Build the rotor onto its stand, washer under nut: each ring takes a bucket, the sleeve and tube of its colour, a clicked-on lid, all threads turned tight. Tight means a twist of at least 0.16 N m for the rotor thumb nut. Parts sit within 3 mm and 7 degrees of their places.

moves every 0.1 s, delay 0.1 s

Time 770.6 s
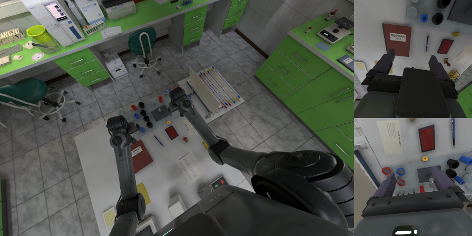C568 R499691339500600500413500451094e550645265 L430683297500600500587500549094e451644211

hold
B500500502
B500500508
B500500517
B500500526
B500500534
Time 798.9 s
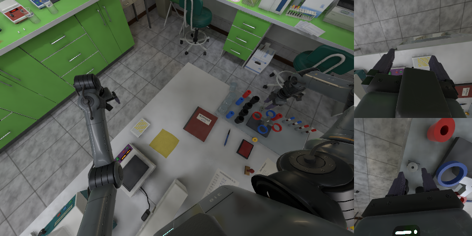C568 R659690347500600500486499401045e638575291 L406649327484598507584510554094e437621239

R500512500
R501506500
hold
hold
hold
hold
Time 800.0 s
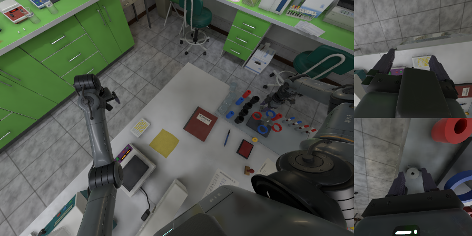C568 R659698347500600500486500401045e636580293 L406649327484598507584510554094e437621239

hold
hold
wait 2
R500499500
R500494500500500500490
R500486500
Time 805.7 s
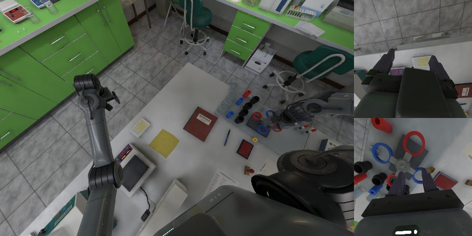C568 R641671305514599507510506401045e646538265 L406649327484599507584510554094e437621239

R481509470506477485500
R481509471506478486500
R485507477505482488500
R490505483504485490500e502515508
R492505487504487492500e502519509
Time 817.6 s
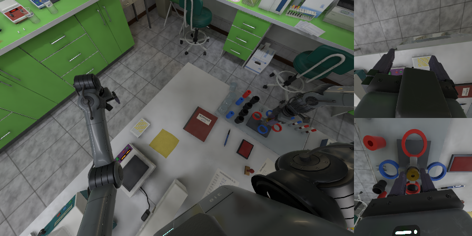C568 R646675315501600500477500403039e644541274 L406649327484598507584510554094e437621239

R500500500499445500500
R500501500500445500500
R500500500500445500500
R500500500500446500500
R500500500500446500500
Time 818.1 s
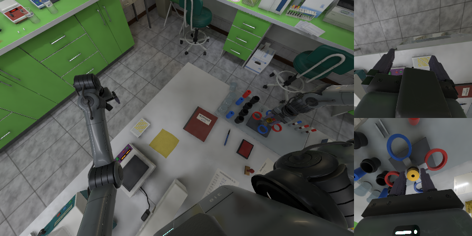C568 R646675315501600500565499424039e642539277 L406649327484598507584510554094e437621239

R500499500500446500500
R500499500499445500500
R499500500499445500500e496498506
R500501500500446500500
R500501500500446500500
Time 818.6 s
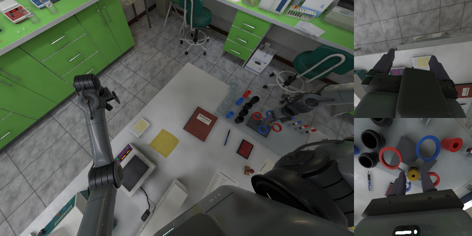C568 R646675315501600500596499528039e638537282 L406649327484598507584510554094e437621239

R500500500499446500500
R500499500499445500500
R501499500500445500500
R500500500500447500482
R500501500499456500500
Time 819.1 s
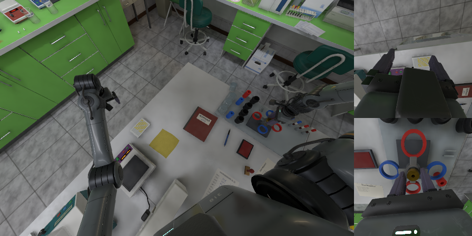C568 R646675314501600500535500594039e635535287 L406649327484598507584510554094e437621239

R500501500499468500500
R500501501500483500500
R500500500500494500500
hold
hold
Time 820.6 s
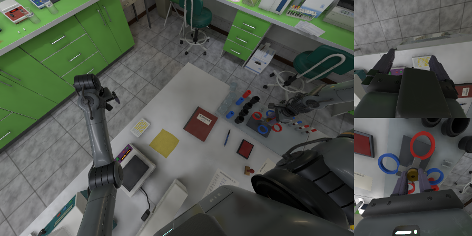C568 R646675315501600500533500595029e634535287 L406649327484598507584510554094e437621239

R501500499501554500500
R501500499501555500500
R501500499501555500500
R501500499500554499500
R500500499500554499500
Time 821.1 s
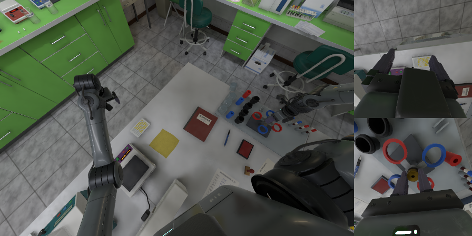C568 R646675315500600500595500530029e638537283 L406649327484599507584510554094e437621239

R500500499501555499500
R500500499501555500500
R500500499500554500500
R500500499500554500500
R500500499500555500500
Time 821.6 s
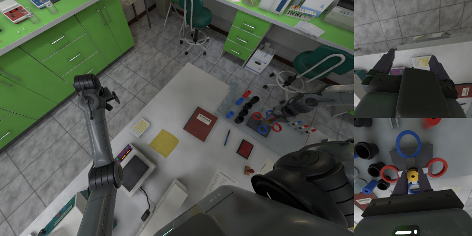C568 R647675315501600500567500426029e642539278 L406649327484599507584510554094e437621239

R499500499500555500500
R499500499501554500500
R499500499501554500500
R499500500500555500500e506506491
R499500500501555500500
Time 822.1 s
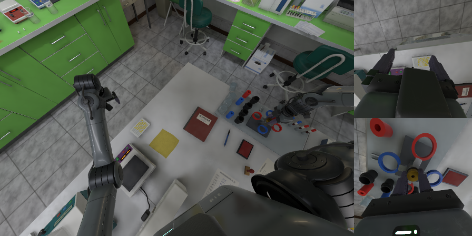C568 R647675314501600500480500402029e644541275 L406649327484599507584510554094e437621239

R499500500501554500500
R499500500501554500500
R499500500501555500500
R500500500501555500500
R500500500501554500500
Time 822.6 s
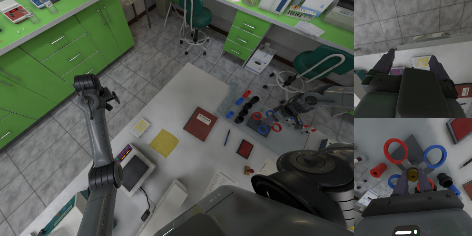C568 R646675314501600499403501477029e647545270 L406649327484599507584510554094e437621239

R500500500501549500500
R500500501501543500500
R500500501501534500500
R500500500501525499500
R500500500501514499500e502504496
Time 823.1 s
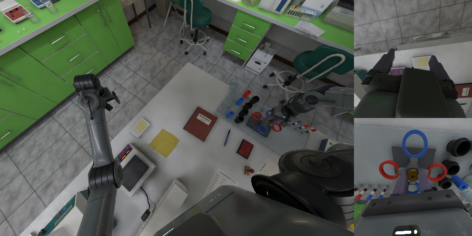C568 R646675314500600499411501545029e648546268 L406649327484599507584510554094e437621239

hold
hold
R501500500500500500500
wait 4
R500500500500500500510
R500499500
hold
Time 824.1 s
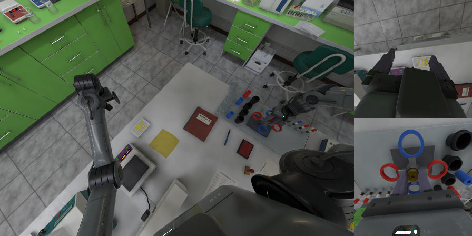C568 R646675314501600500415501552029e648547267 L406649327484598507584510554094e437621239

R500499500500498500500
R500500500500486500500
R500500501500472500500
R500500501500459500500
R500500500500450500500
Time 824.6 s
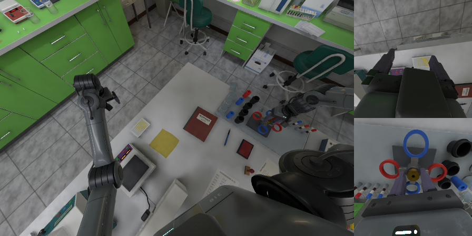C568 R646675315501600500403501525039e647546269 L406649327484598507584510554094e437621239

R500500500499447500500
R500500500499446500500
R500500500500446500500
R500500500500446500500
R500500500499445500500
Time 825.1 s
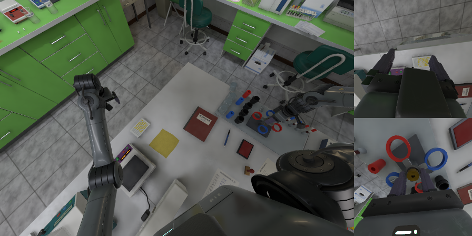C568 R646675314501600500421501439039e646543272 L406649327484598507584510554094e437621239

R500500500499445500500e497497505
R500500500500446500500
R500500500500446500500
R500500500500445500500
R499500500500445500500
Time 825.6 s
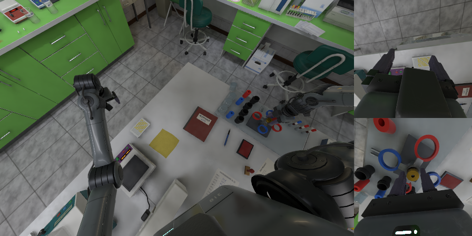C568 R647675314501600500513500401039e643541275 L406649327484598507584510554094e437621239

R500500500499446500500
R500500500499446500500
R500500500500445500500
R500500500500445500500
R500500500500446500500
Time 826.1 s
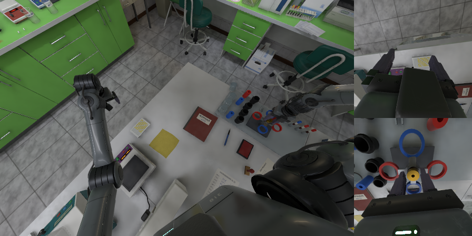C568 R646675314501600500592499461039e640538280 L406649327484598507584510554094e437621239

R500500500499446500500
R500500500499445500500e495496506
R500500500500445500500
R500500500500446501500
R501500499499447500500
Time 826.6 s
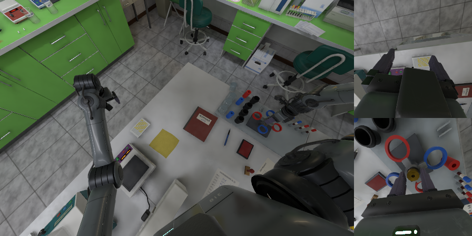C568 R646675314501600500574499568039e636536285 L406649327484598507584510554094e437621239

R501499500500450500500
R500500500500456500482
R499501500500465500500
R500501500499475500500
R500500500499487500500
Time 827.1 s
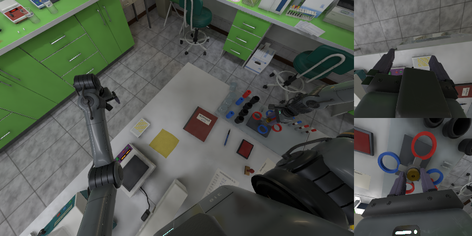C568 R646675314501600500506500600039e633535289 L406649327484598507584510554094e437621239

R500500500500496500500
hold
hold
R500500500500514500500
R500500500500529500500
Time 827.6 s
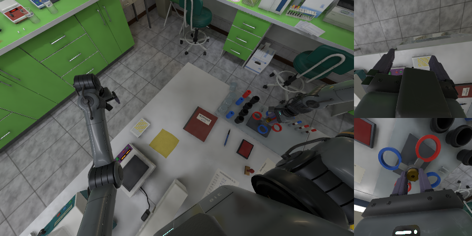C568 R646675315501600500494500600031e632535290 L406649327484598507584510554094e437621239

R500500500500541500500
R500500500501550500500
R500500500501554500500
R500500500500554500500
R500500500501554500500
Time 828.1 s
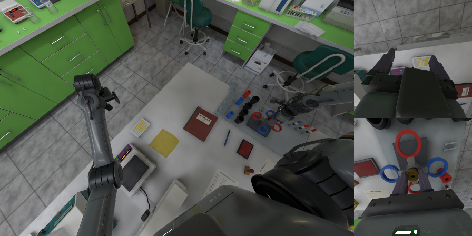C568 R646675315500600500567500574031e636536285 L406649327484599507584510554094e437621239

R500500500501555499500
R500500500500555500500
R500500499500554500500
R500500499500554500500
R500500499501555500500
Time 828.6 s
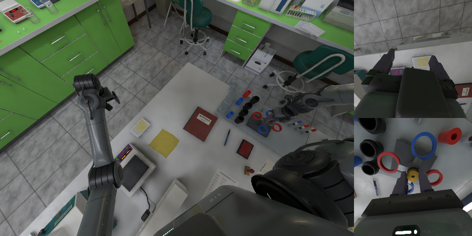C568 R646676315501600500598499480031e640538281 L406649327484599507584510554094e437621239

R500500500500555500500
R500500500500554500500
R500500500500555500500
R500500500500555500500
R500500500501554500500
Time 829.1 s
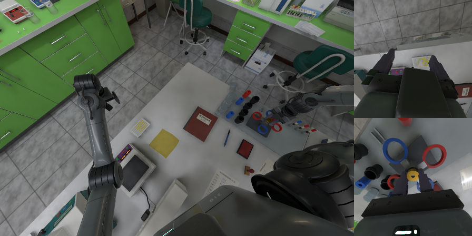C568 R646676315501600500532499405031e643540277 L406649327484599507584510554094e437621239

R500500500501554500500e506506491
R500500500501555500500
R500500500500555500500
R500500500500555500500
R500500500501554500500
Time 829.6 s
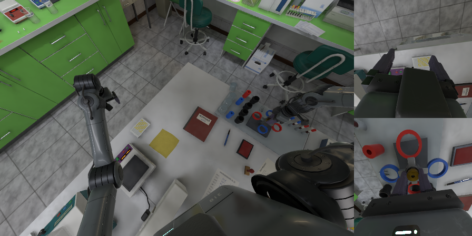C568 R646676315500600500435500424031e645543272 L406649327484599507584510554094e437621239

R500500500501554500500
R500500500500554500500
R500500500500550500500
R500500500500544500500
R500500500500535500500
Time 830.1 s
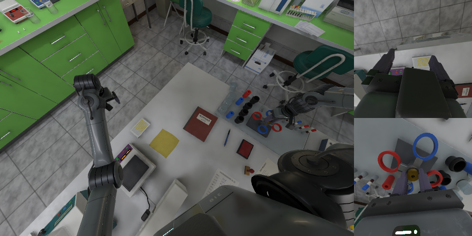C568 R646676315500600500401500514030e647546269 L406649327484599507584510554094e437621239

R500500500500525499500
R500500500500514500500e502505497
hold
hold
hold
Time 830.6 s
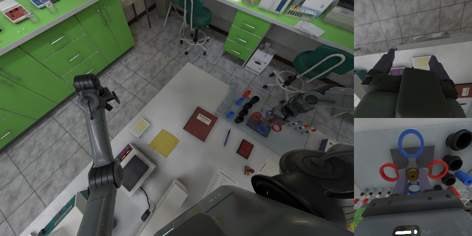C568 R646676315500600500415501552030e648547268 L406649327484599507584510554094e437621239

R500500500500500500510
R500499500500500500509
hold
R500499500500497500500
R500500500500486500500
R500500500500473500500
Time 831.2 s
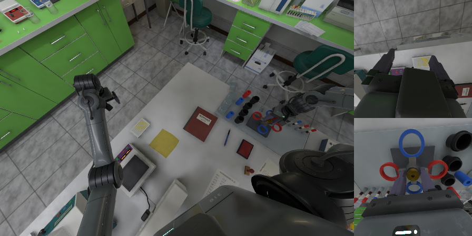C568 R646675315500600500412501548039e648547268 L406649327484598507584510554094e437621239

R500500500500460500500
R500500500500450500500
R500500500500446500500
R500500500500446500500
R500500500499446500500
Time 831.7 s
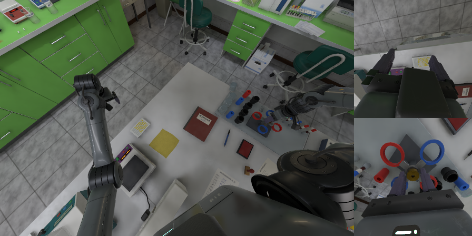C568 R646676314500600500406500465039e647545270 L406649327484598507584510554094e437621239

R500500500499446500500
R500500500500445500500
R500500500500445500500
R500500500500446500500e497496504
R500500500500446500500
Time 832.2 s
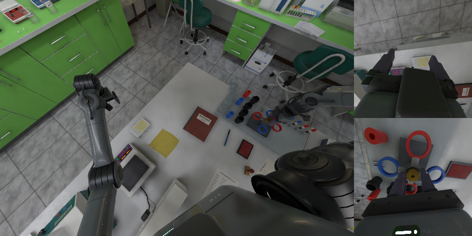C568 R646676314501600500482500402039e644542274 L406649327484598507584510554094e437621239

R500500500500446500500
R500500500499445500500
R500500500500445500500
R500500500500446500500
R500499500500446500500
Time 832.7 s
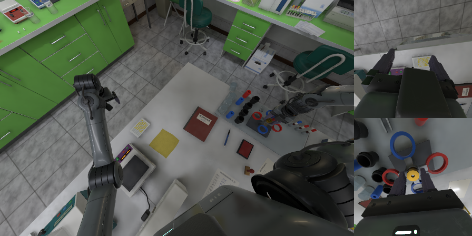C568 R646676314501600500582499443039e641539279 L406649327484598507584510554094e437621239

R500499501500445500500
R500500500499445500500
R500500500499446500500
R500500500500446500500e495497506
R500500499500446500500
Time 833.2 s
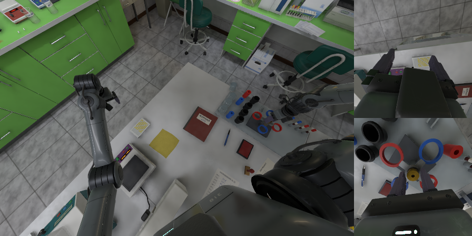C568 R647675315501600500595499532039e638537283 L406649327484598507584510554094e437621239

R500500500500445500500
R500500500499446500500
R500500500499451500500
R500500500500457500482
R500501500500465500500
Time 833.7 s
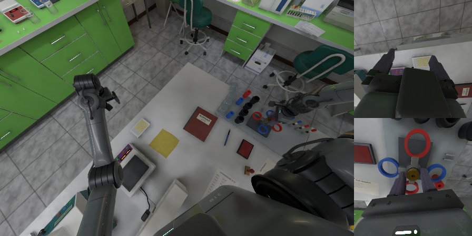C568 R646675314501600500526500597039e634535287 L406649327484598507584510554094e437621239

R500501500500475500500
R500500501500487500500
hold
R500500500500499500500
hold
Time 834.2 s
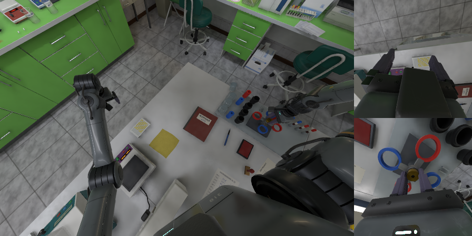C568 R646676315501600500494500600031e632535290 L406649327484598507584510554094e437621239

hold
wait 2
R500500500500514500500
R500500500500529500500
R500500500500541500500
R500500500500550500500
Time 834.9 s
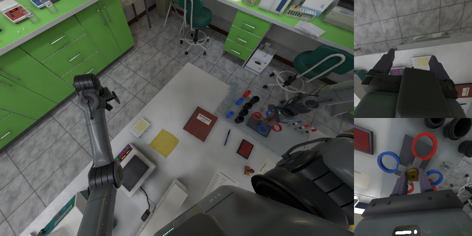C568 R646676315501600500523500597031e634535288 L406649327484599507584510554094e437621239

R500500500501554500500
R500500499501554500500
R500500499501554500500
R500500499501555500500
R500500499500555500500
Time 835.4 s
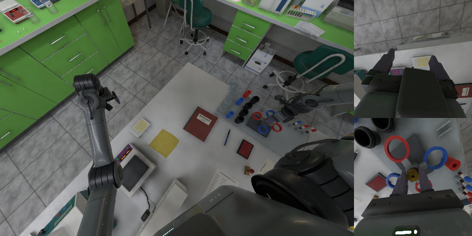C568 R646676315501600500595499531031e638537282 L406649327484599507584510554094e437621239

R500500499500554500500
R500500499500554500500
R500500499500555500500
R500500499500555500500
R500500499501555500500
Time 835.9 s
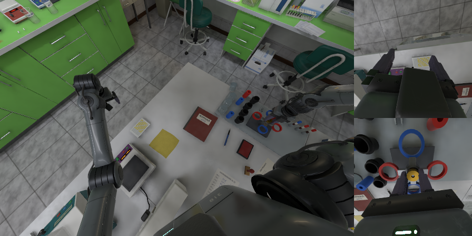C568 R646676315501600500581499442031e641539279 L406649327484599507584510554094e437621239

R500500500501554500500
R500500500500554500500
R500500500500555500500e507506490
R500500500501555500500
R500500500501555500500
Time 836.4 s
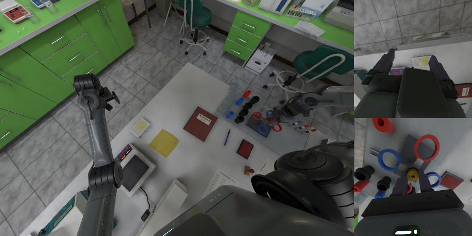C568 R646676315501600500491500400031e644542275 L406649327484599507584510554094e437621239

R500500500501554500500
R500500500501554500500
R500500500501555500500
R500500500501555499500
R500500500501552499500
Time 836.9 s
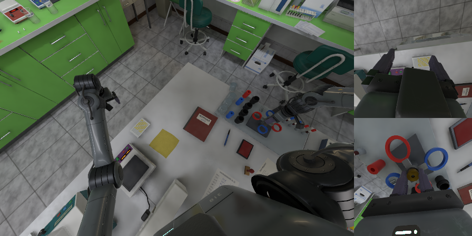C568 R646676314500600500410500457031e646545271 L406649327484599507584510554094e437621239

R500500500500543500500
R500500500500533500500
R500500500500525500500
R500500500500521500500
R500500500500519500500
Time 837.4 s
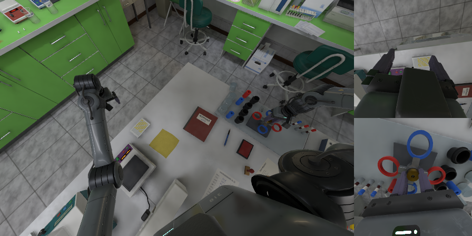C568 R646676314501600500404501529031e648547269 L406649327484599507584510554094e437621239

R500500500501518500500
R500500500501512500500
R500500500500504500500
hold
hold
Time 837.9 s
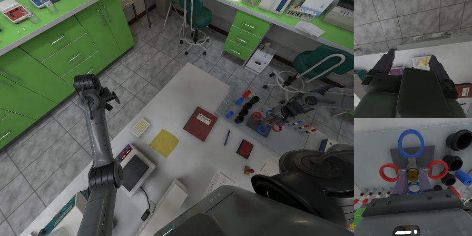C568 R646676314500600500415500552031e648547268 L406649327484598507584510554094e437621239

R500500500500500500510
R500499500500500500508
hold
R500499500500497500500
R500500500500486500500
R500500500500473500500e499500502
R500500500499460500500
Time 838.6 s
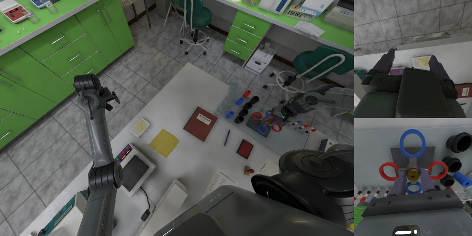C568 R646676314500600500410500544039e648547268 L406649327484599507584510554094e437621239

R500500500499450499500
R500500500500446500500
R500500500500445500500
R501500500500446500500
R500500500499448500500
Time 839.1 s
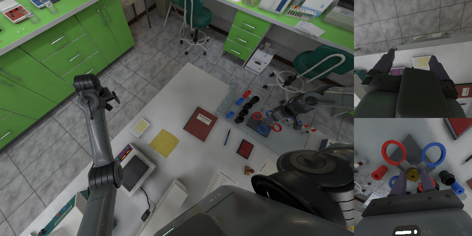C568 R646676314501600500415501447039e646543272 L406649327484598507584510554094e437621239

R500500500500461500500
R500500500500476500482
R500500500500483500500
R500501500500485500500
R500501500500491500500
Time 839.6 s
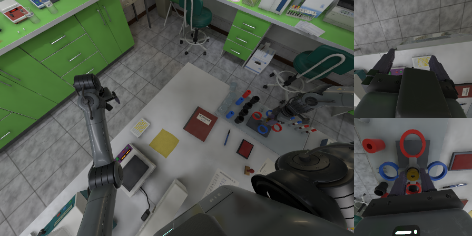C568 R646676314501600500459500409039e644542274 L406649327484598507584510554094e437621239

R500500500500497500500
hold
hold
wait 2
R500500500500513500500e503503496
R500500500500526500500
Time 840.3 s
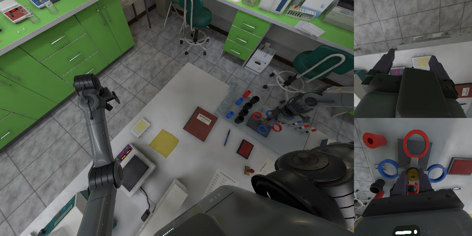C568 R646676314501600500461500408031e644542274 L406649327484598507584510554094e437621239

R500500500500530500500
R500500500500528500500
R500500500500520500500
R500500500500512500500
R500500500500510500500
